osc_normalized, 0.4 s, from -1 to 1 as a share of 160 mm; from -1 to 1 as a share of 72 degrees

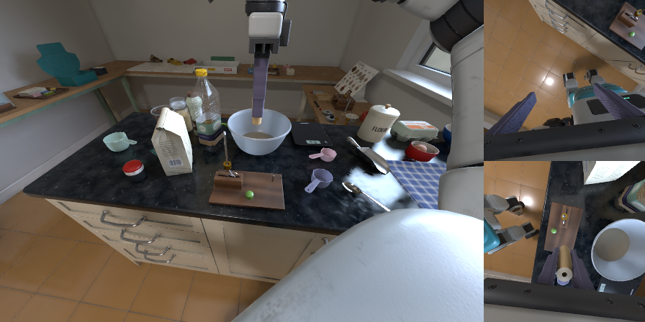R 431 -270 1187, 0 0 -100, 82 -57 0, 24. L 250 173 1312, 0 0 -100, 0 -100 0, 128. Base. Head -32 42. Camera 141 -44 1349, 63 -39 -67, -53 -85 0

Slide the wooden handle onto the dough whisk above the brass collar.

[0.158, 0.384, 0.101, 0.000, 0.000, 0.000, 1.00, 0.000, 0.000, 0.000, 0.000, 0.000, 0.000, -1.00, 0.000, 0.000, 0.000, 0.000, 0.000]
